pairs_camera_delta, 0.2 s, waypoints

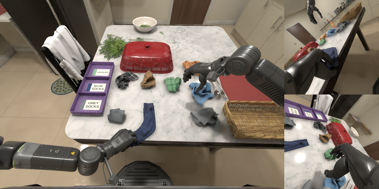R 232 -48 581, 0 60 80, -57 -66 49, 57, tips 15 11 124, 21 82 125, 4 83 125, -13 83 122, -27 85 109. L -52 237 612, 26 37 89, -68 72 -11, 15, tips 15 -32 124, 21 -61 126, 4 -64 126, -12 -61 122, -28 -63 109. Base. Head 0 52. Camera 644, 0 -60 -80

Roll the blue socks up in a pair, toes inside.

R: position x=+0 y=+0 z=+0 rotation rx=-0.1 ry=+0.0 rz=+0.0 grip=-1 thumb thumb_x=+0 thumb_y=+0 thumb_z=+0 index index_x=+0 index_y=+0 index_z=+0 middle middle_x=+0 middle_y=+0 middle_z=+0 ring ring_x=+0 ring_y=+0 ring_z=+0 little little_x=+0 little_y=+0 little_z=+0 | L: position x=+1 y=-2 z=+0 rotation rx=-4.4 ry=-3.9 rz=+2.9 grip=-8 thumb thumb_x=+0 thumb_y=-4 thumb_z=+0 index index_x=+0 index_y=+3 index_z=+0 middle middle_x=+0 middle_y=+6 middle_z=+0 ring ring_x=+0 ring_y=+3 ring_z=+0 little little_x=+1 little_y=+3 little_z=+0 | base forward=+0 left=+0 turn_left=+0.0 | head pan=-0.1 tilt=-0.1
